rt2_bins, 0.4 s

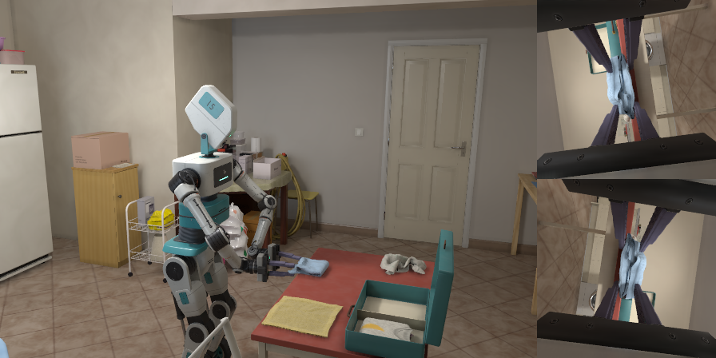R 519 -47 7, 99 17 0, 0 0 100, 34. L 522 52 7, 98 -18 0, 0 0 -100, 34. Base. Camera 1135 -2086 895, -33 92 -21, 94 34 0

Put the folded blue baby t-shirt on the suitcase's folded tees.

0 129 129 129 128 128 128 255 127 127 129 128 128 130 254 128 128 128
